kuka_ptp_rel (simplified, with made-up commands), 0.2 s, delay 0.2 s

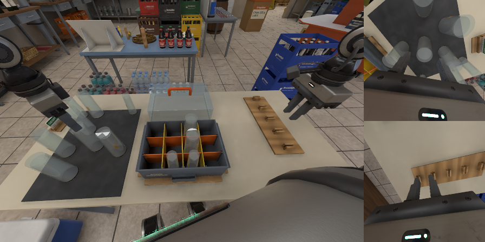R joints 80 109 -75 124 -84 92 -59, 257 -453 172, 1 0 -100, 96 -28 1, 22. L joints 118 45 -123 100 108 -75 -10, 456 230 166, 0 0 -100, 84 55 0, 69. Torso joints 392. Base. Head -19 50. Camera 113 -25 460, 60 -20 -77, -32 -95 0

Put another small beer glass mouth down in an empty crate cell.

L: PTP_REL {A1 -0.77, A2 0.03, A3 -0.18, A4 0.08, A5 -0.62, A6 0.71, A7 0.15}
